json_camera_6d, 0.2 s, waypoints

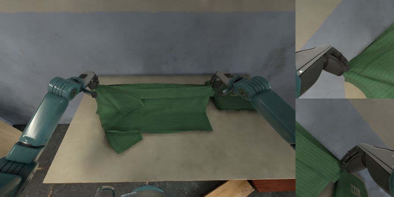R 349 -71 627, 0 33 95, 0 -95 33, 0, tips 12 42 123, 22 56 125, 4 59 126. L -274 -68 623, 0 33 94, 0 94 -33, 0, tips 16 -41 123, 20 -57 125, 5 -57 124. Base. Head 0 49. Camera 625, 0 -66 -75
{"right": {"position": [0.349, -0.071, 0.627], "rotation": [-1.000, 0.002, -0.003, -0.003, -0.945, 0.327], "gripper": 0.000, "thumb": [0.012, 0.042, 0.123], "index": [0.022, 0.056, 0.125], "middle": [0.004, 0.059, 0.126]}, "left": {"position": [-0.274, -0.068, 0.623], "rotation": [1.000, -0.001, 0.001, 0.001, 0.945, -0.328], "gripper": 0.000, "thumb": [0.016, -0.041, 0.123], "index": [0.020, -0.057, 0.125], "middle": [0.005, -0.057, 0.124]}, "base": [0.000, 0.000, 0.000], "head": [-0.001, 0.849]}

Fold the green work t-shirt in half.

{"right": {"position": [0.349, -0.071, 0.626], "rotation": [-1.000, 0.002, -0.003, -0.003, -0.945, 0.327], "gripper": 0.000, "thumb": [0.020, 0.073, 0.106], "index": [0.020, 0.034, 0.114], "middle": [0.005, 0.044, 0.119]}, "left": {"position": [-0.275, -0.068, 0.623], "rotation": [1.000, -0.001, 0.001, 0.001, 0.945, -0.328], "gripper": 0.000, "thumb": [0.019, -0.070, 0.107], "index": [0.020, -0.036, 0.115], "middle": [0.005, -0.047, 0.119]}, "base": [0.000, 0.000, 0.000], "head": [-0.002, 0.849]}
